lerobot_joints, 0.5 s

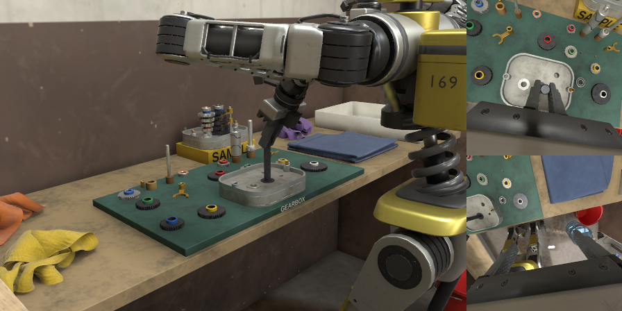R joints 123 72 -86 129 -59 110 -117, 280 -270 1139, 0 0 -100, 0 -100 0, 110. L joints 97 25 -107 136 -124 87 115, 351 62 950, 50 0 -87, 0 -100 0, 16. Torso joints 425. Base. Camera -356 856 1228, 69 -66 -28, -70 -72 -3
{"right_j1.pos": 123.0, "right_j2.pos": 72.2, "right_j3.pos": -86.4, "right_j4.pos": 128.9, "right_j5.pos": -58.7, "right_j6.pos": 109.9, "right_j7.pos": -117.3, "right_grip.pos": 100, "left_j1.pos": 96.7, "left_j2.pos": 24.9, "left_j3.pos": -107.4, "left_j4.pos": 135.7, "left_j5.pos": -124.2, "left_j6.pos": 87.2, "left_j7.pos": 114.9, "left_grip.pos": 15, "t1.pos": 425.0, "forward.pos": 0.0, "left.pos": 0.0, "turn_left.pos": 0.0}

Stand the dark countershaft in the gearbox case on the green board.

{"right_j1.pos": 123.0, "right_j2.pos": 72.2, "right_j3.pos": -86.4, "right_j4.pos": 128.9, "right_j5.pos": -58.7, "right_j6.pos": 109.8, "right_j7.pos": -117.3, "right_grip.pos": 100, "left_j1.pos": 94.1, "left_j2.pos": 24.4, "left_j3.pos": -109.9, "left_j4.pos": 134.8, "left_j5.pos": -128.4, "left_j6.pos": 86.5, "left_j7.pos": 115.8, "left_grip.pos": 0, "t1.pos": 425.0, "forward.pos": 0.1, "left.pos": 0.0, "turn_left.pos": 0.0}
